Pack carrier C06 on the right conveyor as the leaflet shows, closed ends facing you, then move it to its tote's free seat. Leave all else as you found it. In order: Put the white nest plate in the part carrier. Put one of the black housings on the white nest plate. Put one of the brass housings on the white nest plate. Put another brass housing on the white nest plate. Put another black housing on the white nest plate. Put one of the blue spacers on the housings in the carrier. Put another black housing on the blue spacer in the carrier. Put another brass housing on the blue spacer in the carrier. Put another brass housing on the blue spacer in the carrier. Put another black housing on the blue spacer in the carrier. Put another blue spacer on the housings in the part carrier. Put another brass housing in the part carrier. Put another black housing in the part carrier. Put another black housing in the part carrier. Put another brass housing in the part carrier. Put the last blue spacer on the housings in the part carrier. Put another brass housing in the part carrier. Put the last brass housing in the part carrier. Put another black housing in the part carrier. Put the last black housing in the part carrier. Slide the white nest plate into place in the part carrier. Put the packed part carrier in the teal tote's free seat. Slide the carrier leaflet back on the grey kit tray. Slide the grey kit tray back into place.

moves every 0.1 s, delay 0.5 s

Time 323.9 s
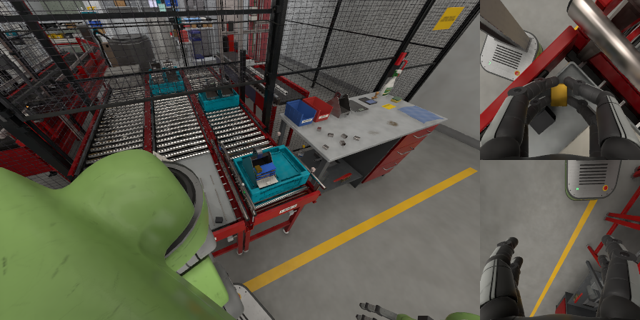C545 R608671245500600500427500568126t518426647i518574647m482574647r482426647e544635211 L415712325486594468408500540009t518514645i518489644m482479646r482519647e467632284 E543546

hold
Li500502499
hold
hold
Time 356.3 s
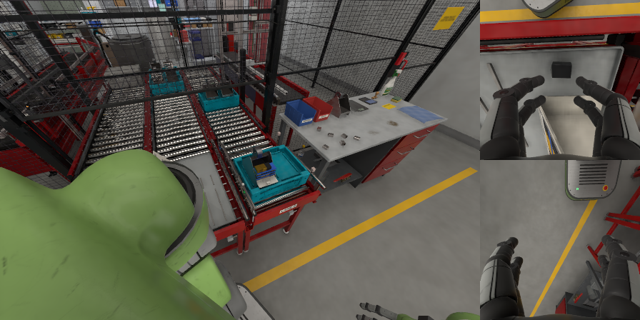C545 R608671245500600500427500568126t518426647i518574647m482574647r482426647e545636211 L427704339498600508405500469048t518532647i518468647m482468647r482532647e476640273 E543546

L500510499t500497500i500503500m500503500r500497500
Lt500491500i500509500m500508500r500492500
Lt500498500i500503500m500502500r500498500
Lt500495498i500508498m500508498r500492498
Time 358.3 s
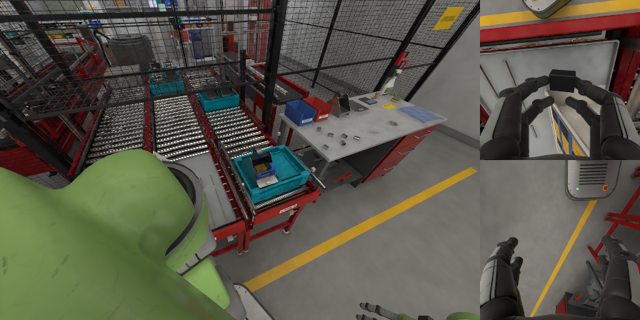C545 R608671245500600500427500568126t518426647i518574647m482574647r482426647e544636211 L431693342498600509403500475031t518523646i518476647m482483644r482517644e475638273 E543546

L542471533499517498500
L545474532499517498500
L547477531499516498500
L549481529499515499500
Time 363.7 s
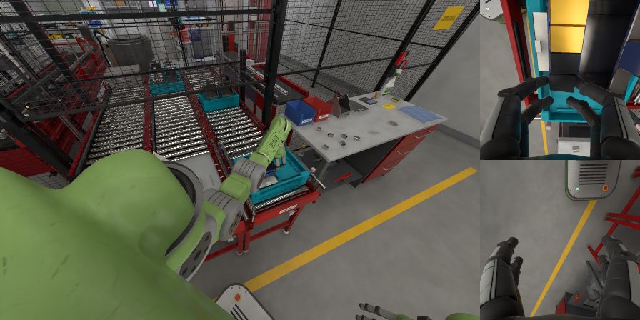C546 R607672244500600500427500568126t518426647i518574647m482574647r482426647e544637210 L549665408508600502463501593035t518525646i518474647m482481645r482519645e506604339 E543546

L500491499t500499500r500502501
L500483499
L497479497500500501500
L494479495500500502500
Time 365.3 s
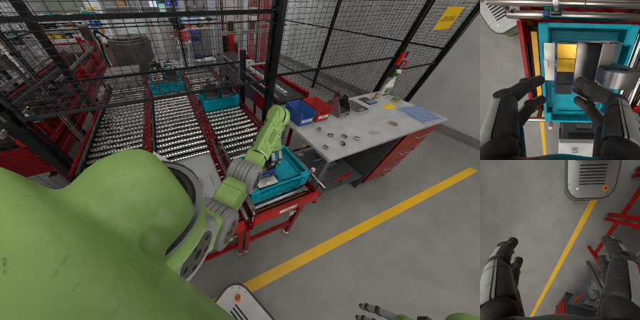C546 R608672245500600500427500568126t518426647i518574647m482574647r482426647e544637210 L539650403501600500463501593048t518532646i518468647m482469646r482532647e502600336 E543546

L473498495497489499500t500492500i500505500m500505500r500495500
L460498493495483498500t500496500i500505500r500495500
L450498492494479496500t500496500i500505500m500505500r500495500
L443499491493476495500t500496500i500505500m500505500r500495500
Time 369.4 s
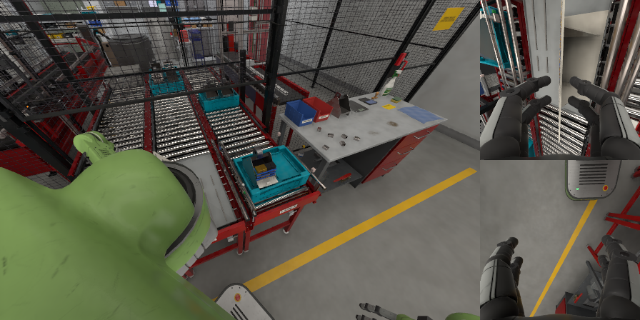C546 R608672245500600500427500568126t518426647i518574647m482574647r482426647e545637211 L385653385545587518419549468029t518522646i518478646m482478647r482522646e416601324 E543546

L510519504
L511519504
L509514502
L506508500
L503504499
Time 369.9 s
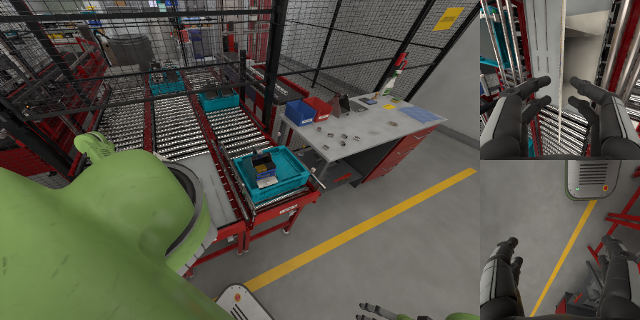C546 R608672245500600500427500568126t518426647i518574647m482574647r482426647e545637211 L386655386546587518419549467029t518522646i518478646m482478647r482522646e417603324 E543546

hold
hold
Lt500498500i500502500m500503500r500498500
Lt500495500i500504500m500505500r500496500
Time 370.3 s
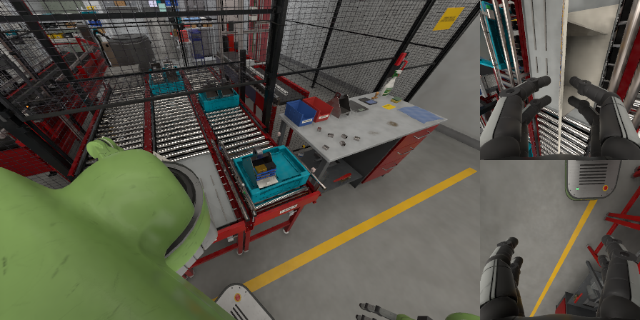C546 R608672245500600500427500568126t518426647i518574647m482574647r482426647e545637211 L390663388546587518420550467029t518522646i518478646m482478647r482522646e419607325 E543546

Lm500505500
Lt500495500i500504500m500505500r500496500
Lt500495500i500504500m500505500r500496500
Li500504500m500505500r500496500
Lt500495500i500504500m500505500r500496500
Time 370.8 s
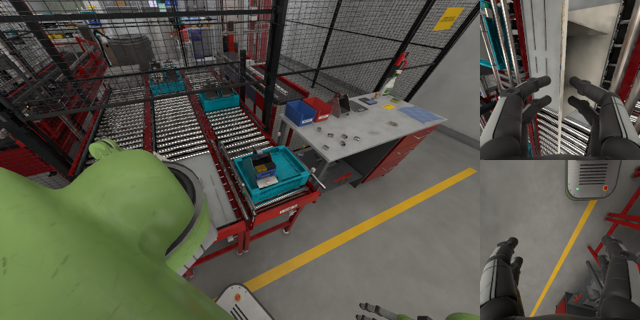C546 R608672245500600500427500568126t518426647i518574647m482574647r482426647e545637211 L391664388546587518420549467027t518521646i518478646m482479647r482521646e420608325 E543546

Lt500496500i500504500m500505500r500496500
Lt500496500i500504500m500505500r500496500
Lt500495500i500504500m500506500r500496500
Lt500501500i500504500m500506500r500496500
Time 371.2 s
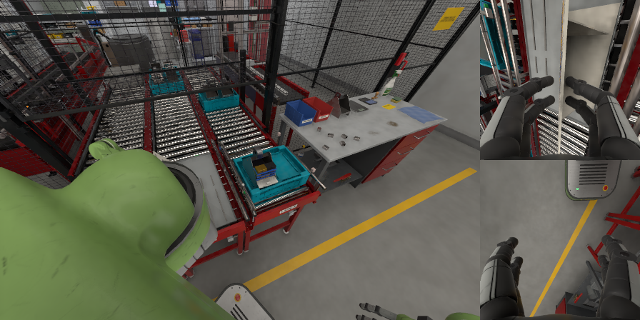C546 R608672245500600500427500568126t518426647i518574647m482574647r482426647e545637211 L391664388546587518420549467016t518515646i518483646m482485647r482516646e420608325 E543546

Li500504501r500496501
Li500504500m500501499r500496500
Li500505500r500501500
Lt500498499i500503499m500505498r500496498
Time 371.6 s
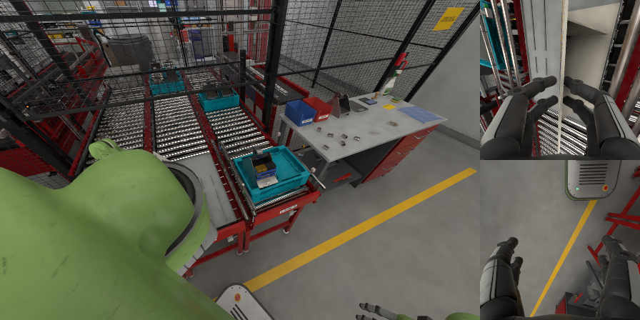C546 R608672245500600500427500568126t518426647i518574647m482574647r482426647e545637211 L391664388546587518420549467007t518511647i518488646m482490647r482512646e420608325 E543546

L501499497t500494498i500506497m500510496r500491496
L502499494t500491496i500511494m500515493r500486494
L504499490t500491497i500511494m500515493r500485494
L505499487
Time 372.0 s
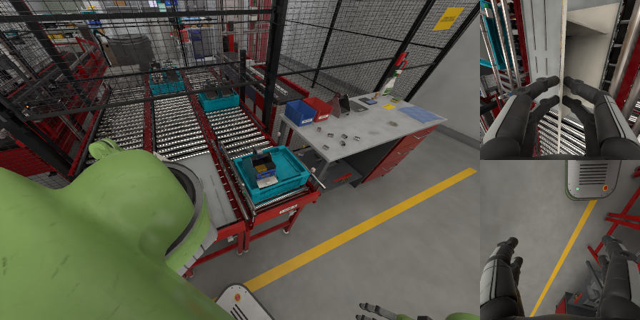C546 R608672245500600500427500568126t518426647i518574647m482574647r482426647e545637211 L391664388546587518420549467004t518512647i518492647m482493647r482509647e420608325 E543546

L506499485t500493497
L507499484
L507499484m500515493
L506499486
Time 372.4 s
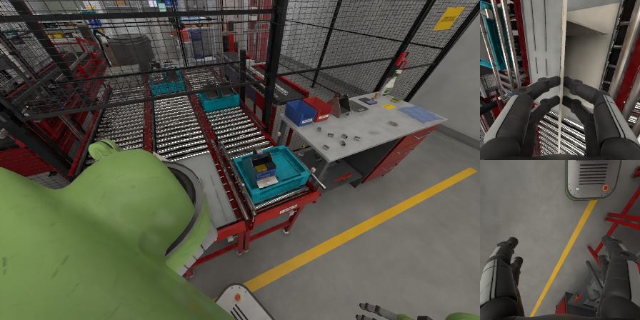C546 R608672245500600500427500568126t518426647i518574647m482574647r482426647e545637211 L391664386546587518420549467000t518509646i518494646m482495646r482509646e420609324 E543546

L504499490
L502499494
L501499496
hold
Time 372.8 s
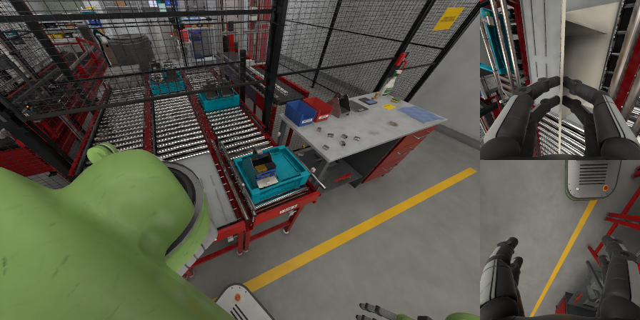C546 R608672245500600500427500568126t518426647i518574647m482574647r482426647e545637211 L394664380546587519420549467000t518509646i518494646m482495646r482509647e424614319 E543546

hold
Lt500495497i500508496m500511495r500489495
Lt500498500i500503499m500504499r500496499
Lt500501500i500499500m500499500r500501500
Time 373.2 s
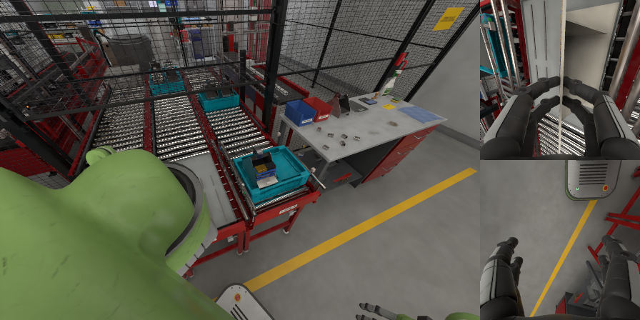C546 R608672245500600500427500568126t518426647i518574647m482574647r482426647e545637211 L395664377546587519420549467000t518509646i518494646m482495646r482509647e426617316 E543546

Lt500501500i500499500m500499500r500501500
L501499499t500502500i500498500m500498500r500502500
Lt500502500i500498500m500498500r500502500
Lt500506500i500493500m500493500r500506500
Lt500511500i500487500m500486499r500511499
Li500487500
Lm500490500
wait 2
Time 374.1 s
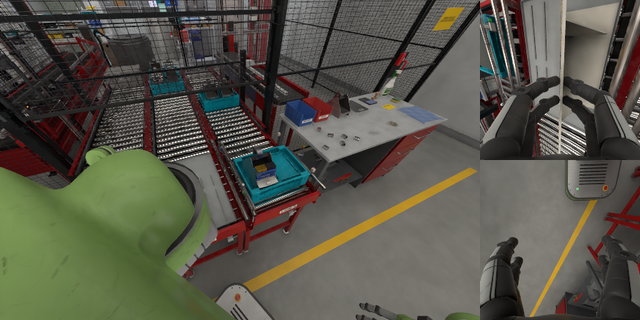C546 R608672245500600500427500568126t518426647i518574647m482574647r482426647e545637211 L395664377546587518420549467004t518511646i518492646m482492647r482511647e426616316 E543546

L500498499
L496491497
L493484495
L491482495
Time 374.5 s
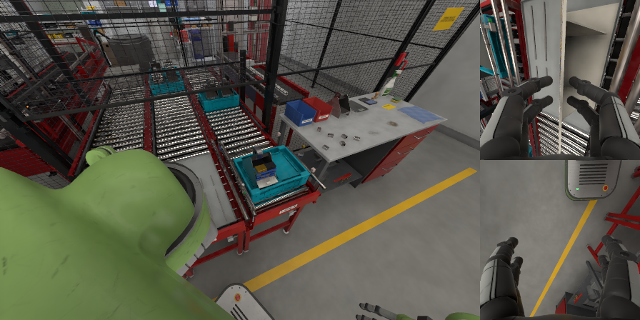C546 R608672245500600500427500568126t518426647i518574647m482574647r482426647e545637211 L395664377546587518420549467027t518522646i518479646m482480646r482521646e426616316 E543546

L493482496
L501485497500501501500
L513490499500503502500t500504501i500496501m500496500r500504501
L531495502500506504500t500509501i500491501m500491500r500509501
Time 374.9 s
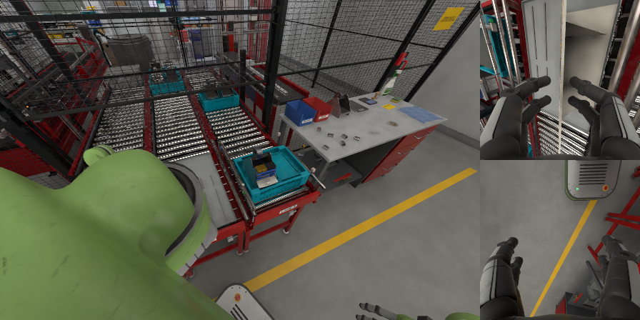C546 R608672245500600500427500568126t518426647i518574647m482574647r482426647e545637211 L394661376546587518420550467029t518522646i518478646m482478647r482522646e425615316 E543546

L548499505499509506500t500514500i500486500m500486500r500514500
L559501507499511507500r500512500
L564503507500511507500t500508500r500509500
L565505506500511506500t500505500r500504500
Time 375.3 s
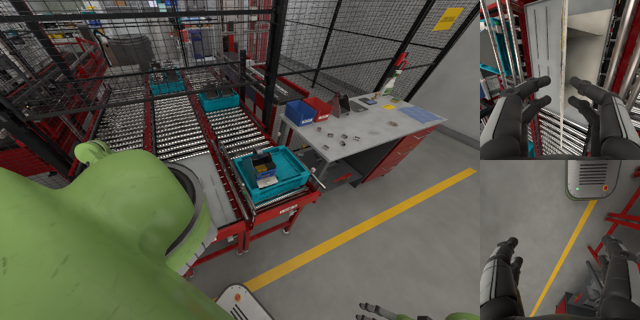C546 R608672245500600500427500568126t518426647i518574647m482574647r482426647e545637211 L393655375545587518419549467029t518522646i518478646m482478647r482522646e424611316 E543546

L564507506499510505500t500504500
L566511505499509503500
L570516505499509501500t500494501
L572518506499509500500t501488502
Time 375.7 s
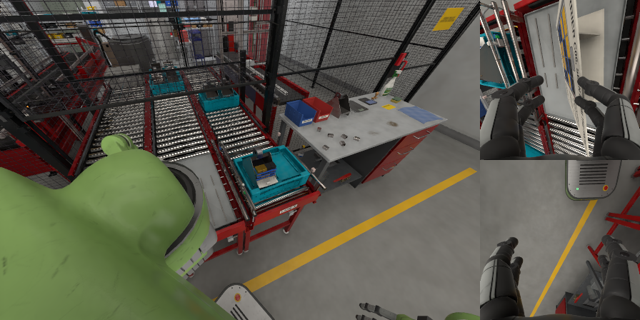C545 R608672245500600500427500568126t518426647i518574647m482574647r482426647e545637211 L414654378538592512411539479055t518536646i518465646m482465647r482535647e438614314 E543546

L577526504498509498500t501476503
L579532502498509496500t501466504
L500503505499500500500t500458506i500493500m500493500r500506500 B500500500
Lt502443507
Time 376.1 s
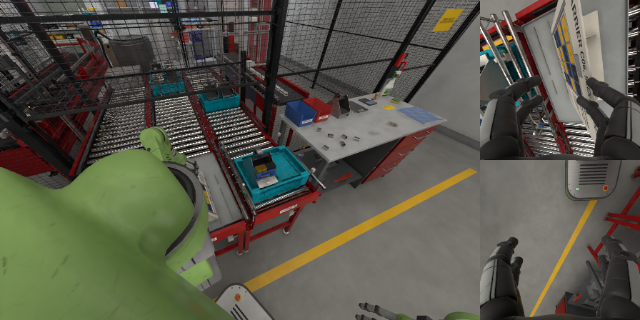C545 R608672246500600500427500568126t518426647i518574647m482574647r482426647e545637212 L439653382526596508404526493074t518553644i518463646m482463647r482537647e454619313 E543546

L482504504502496489500t500481500
Lt500506500
Lt500514500
Lt500511500
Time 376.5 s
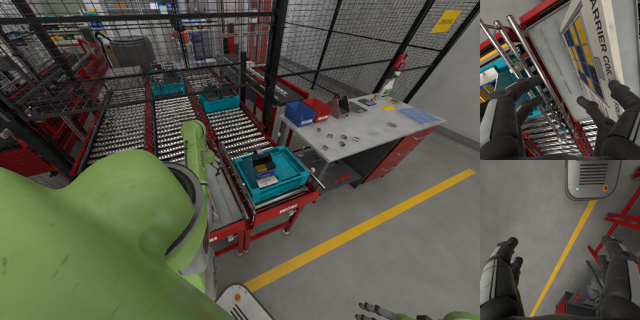C545 R608672246500600500427500568126t518426647i518574647m482574647r482426647e545637214 L463651385509599505401509506095t517574641i518463646m482463647r482537647e467620314 E543546

hold
Lt500499500i500501500m500501500r500499500
L510500500501502501500t500495500i500505500m500505500r500495500
L521501499502504501500e509501492
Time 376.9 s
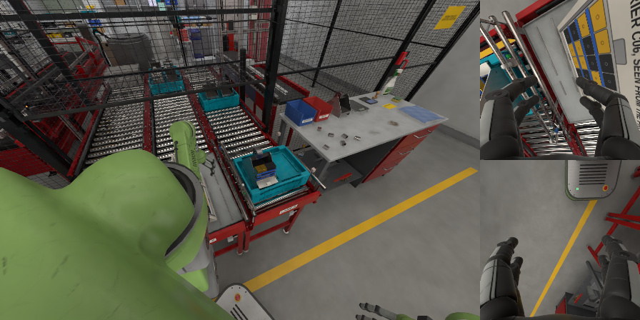C546 R608672244500600500427500568126t518426647i518574647m482574647r482426647e545636210 L454652383515599504401515500062t519535647i518457646m482457647r482543647e463619310 E543546

L530501498503506502500i500505500m500505500r500495500e513500489
L536499496504508502500t500497500i500504500m500504500r500496500e514500488
Re500501500 L540499495504508502500t500499500i500501500m500501500r500499500e514499487
L540499495504507502500i500501500m500501500r500499500e513501489
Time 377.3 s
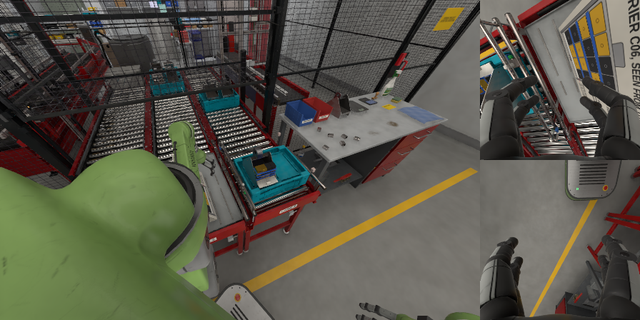C545 R608672245500600500427500568126t518426647i518574647m482574647r482426647e544637211 L454652384516599505401516501069t519542646i518457646m482457647r482543647e462619312 E543546

L539499493503506501500e511504491
L538498492502505500500e510504492
L537498491501504500500e510503493
L537497489501504501500e510502494
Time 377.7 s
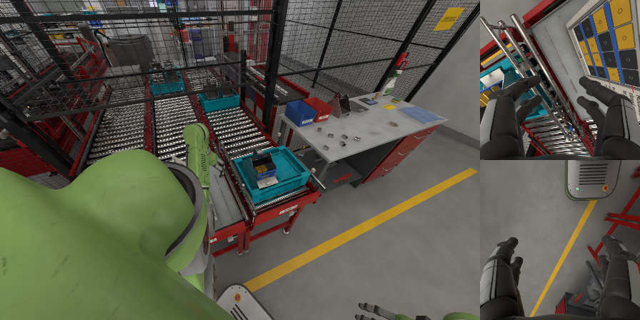C546 R608673245500600500427500568126t518426647i518574647m482574647r482426647e545637211 L469653383513599508401512511058t519537646i518463646m482463647r482537647e468621307 E543546

L537496487500504501500e509500495
L537496486499503500500e509498497
L536495485498505501500
L535494485496507503500
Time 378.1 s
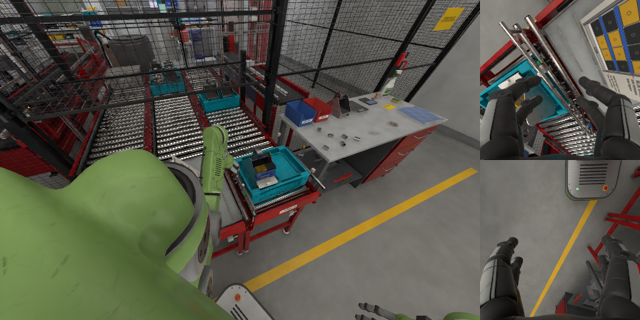C545 R608673245500600500427500568126t518426647i518574647m482574647r482426647e544637211 L486653380512599511402509520058t519537646i518463646m482463647r482537647e473621303 E543546

L532494485495508504500
L528494487495509504500
L519499490496507503500
L509503494498504502500
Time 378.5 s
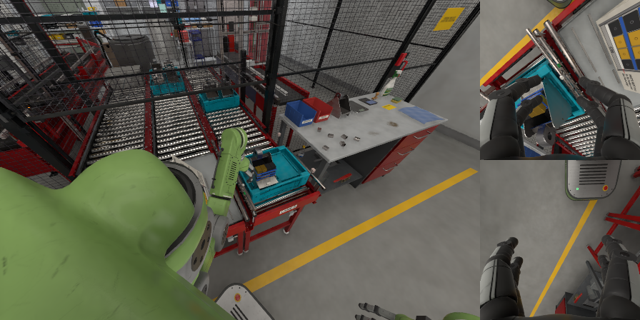C545 R608673245500600500427500568126t518426647i518574647m482574647r482426647e544638211 L503651375510599510404507525058t519537646i518463646m482463647r482537647e477621301 E543546

L503503497
hold
hold
hold
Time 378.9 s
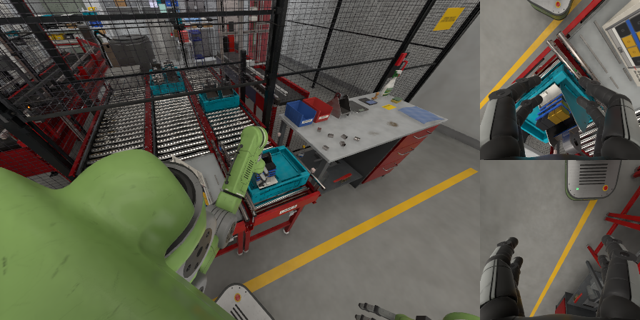C546 R608673245500600500427500568126t518426647i518574647m482574647r482426647e544638211 L516649369504600503407503537058t519537646i518463646m482463647r482537647e482616302 E543546

hold
hold
L499500499
hold
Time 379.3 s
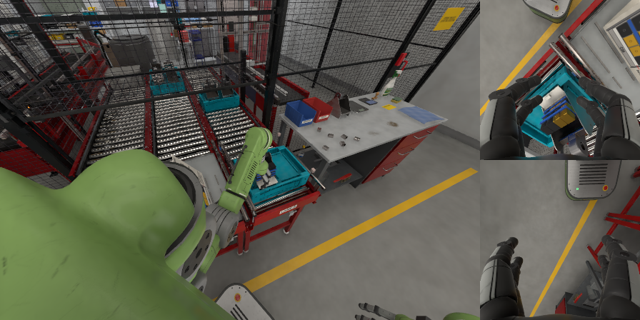C546 R608673245500600500427500568126t518426647i518574647m482574647r482426647e544638211 L518651368503600502408502539058t519537646i518463646m482463647r482537647e483615302 E543546

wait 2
B502498503
B507493511
B515487520
B522481529
B528476538
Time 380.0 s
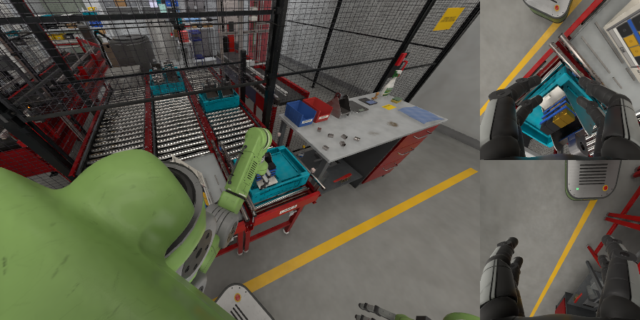C545 R608673245500600500427500568126t518426647i518574647m482574647r482426647e544638211 L517651368503600502408502539058t519537646i518463646m482463647r482537647e483615302 E543546

B534471547
B539467553
B543463559
B547461564
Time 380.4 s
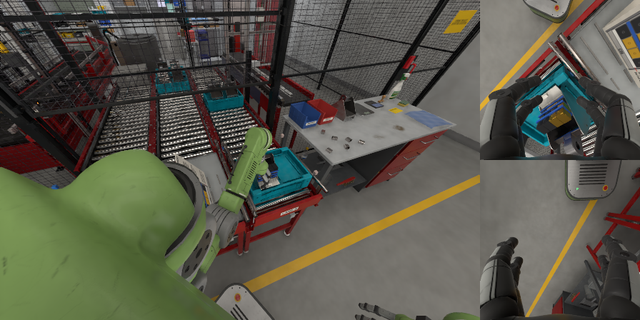C545 R609672245500600500427500568126t518426647i518574647m482574647r482426647e545638211 L518650368504600502408503539058t519537646i518463646m482463647r482537647e485615303 E543546

L499500500 B550459568
B552457570
B553456571
B552457570
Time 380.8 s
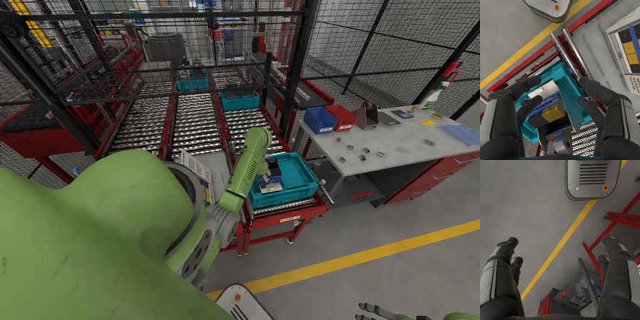C545 R608673245500600500427500568126t518426647i518574647m482574647r482426647e541638210 L518651368503600502408502539058t519537646i518463646m482463647r482537647e482615303 E543546

B551458569
B549460566
B546463561
B541466556
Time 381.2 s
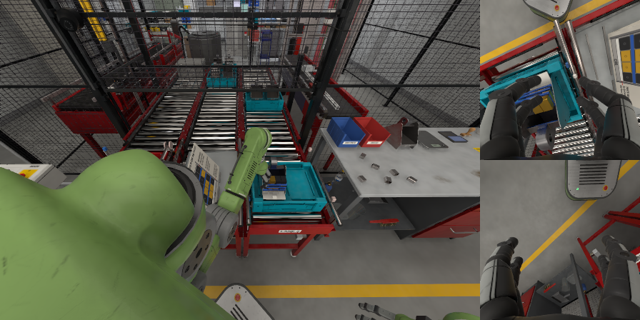C545 R608673245500600500427500568126t518426647i518574647m482574647r482426647e545638212 L518651368503600502408503539058t519537646i518463646m482463647r482537647e484615303 E543546

B536469550
B531473542
B524479534
B517485525
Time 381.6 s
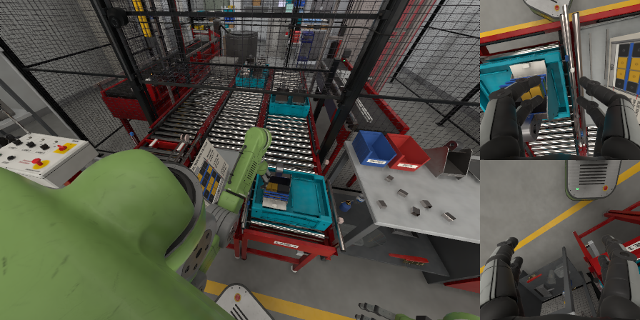C545 R607673245499600500427500568126t518426647i518574647m482574647r482426647e543637212 L517651368503600502408502539058t519537646i518463646m482463647r482537647e482615303 E543546

B511490515
hold
hold
hold
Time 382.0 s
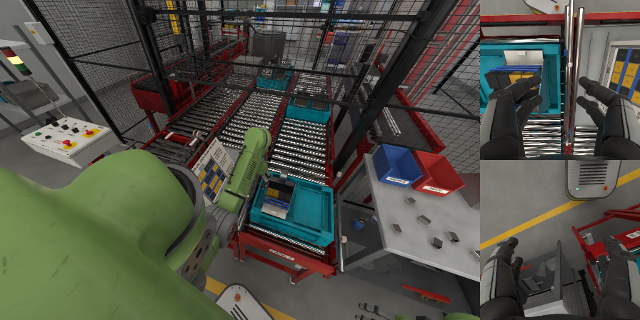C546 R607673245500600500427500568126t518426647i518574647m482574647r482426647e541637210 L517651368503600502408502539058t519537646i518463646m482463647r482537647e481615302 E543546

hold
hold
hold
hold
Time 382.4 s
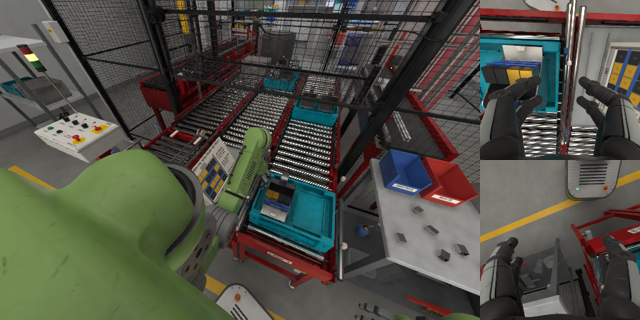C546 R607673244500600500427500568126t518426647i518574647m482574647r482426647e543637210 L516651368503600502408502539058t519537646i518463646m482463647r482537647e482615302 E543546

hold
hold
hold
L504502490t500497500i500503500m500503500r500497500
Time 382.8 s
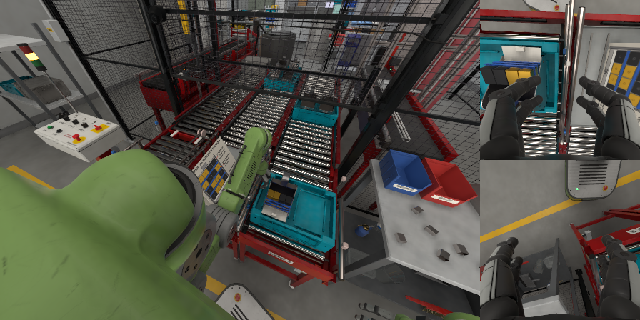C545 R608673245500600500427500568126t518426647i518574647m482574647r482426647e545638211 L518651368503600502408502539058t519537646i518463646m482463647r482537647e484615302 E543546

L511506481t500495500i500505500m500505500r500495500
L517512473499500501500m500505500e499507484
L520517468i500504500r500496500e498507482
L519521465t500494499i500509499m500509498r500490498e496509480
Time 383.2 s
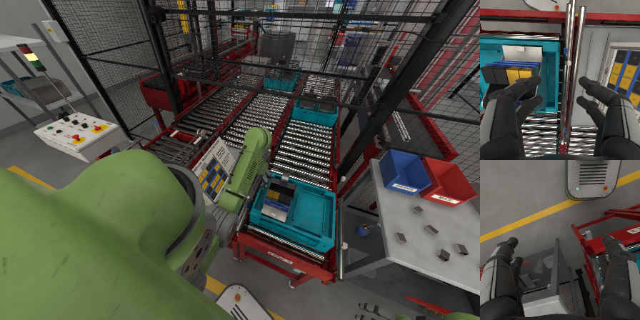C546 R608673245500600500427500568126t518426647i518574647m482574647r482426647e544637211 L517651368503600502408502539058t519537646i518463646m482463647r482537647e483615302 E543546

L516524465499501500500t500499500i500501500m500501500r500499500e495511481
Re500499500 L514527465499501501500t500501500e495516483
L514529467
L513530471
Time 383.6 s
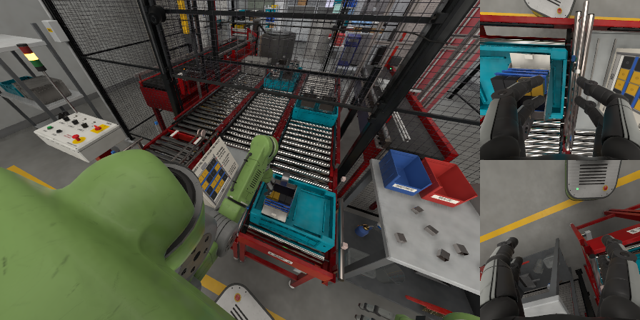C546 R608673245500600500427500568126t518426647i518574647m482574647r482426647e544638211 L522654361503600501408502539050t519533647i518466646m482466647r482533647e483618298 E543546

L511530475499500500500
L508529481
L506525488500500500500
L503518494
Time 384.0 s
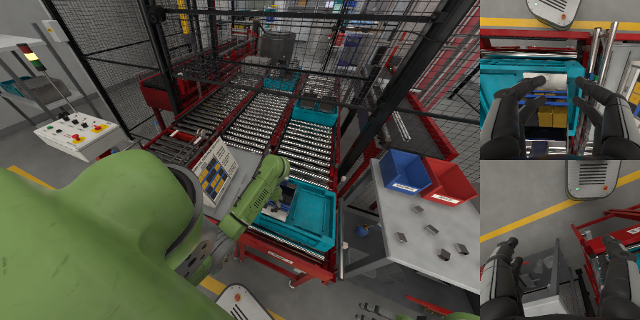C545 R608672245500600500427500568126t518426647i518574647m482574647r482426647e544637211 L530665344501600500408500540045t519531646i518469646m482469647r482530647e481622289 E543546

L500512497
L499506499
hold
hold
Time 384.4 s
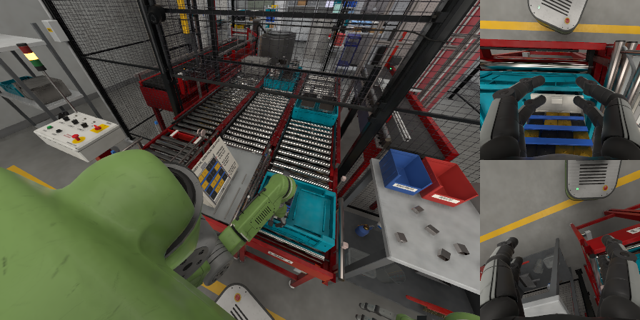C545 R608672245500600500427500568126t518426647i518574647m482574647r482426647e544636211 L535679334500600500408500540047t519532646i518469646m482469647r482531647e479630285 E543546

hold
hold
L500505501500501500500
L501509504
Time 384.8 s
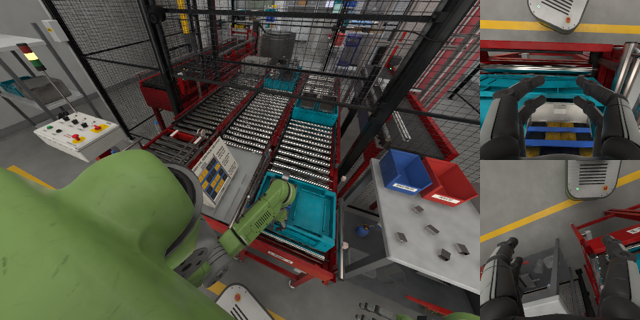C545 R608672245500600500427500568126t518426647i518574647m482574647r482426647e544636211 L536683334500600500408500540047t519532646i518468646m482469647r482531647e478633284 E543546

L501508505
L501505505
L501502505
L501500504
L501499504
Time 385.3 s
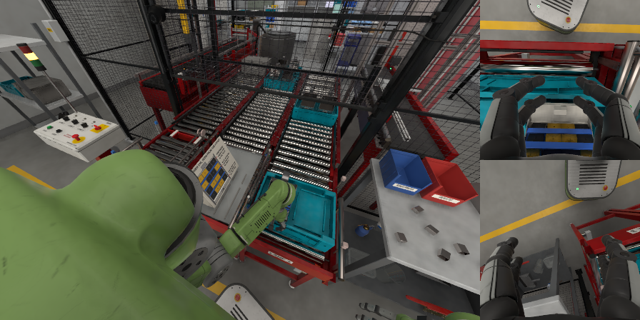C545 R608672245500600500427500568126t518426647i518574647m482574647r482426647e544636211 L536684334500600500408500540047t519532646i518468646m482469647r482531647e478633284 E543546

L502499505
L502500506
L502500506
L503499507r500501500
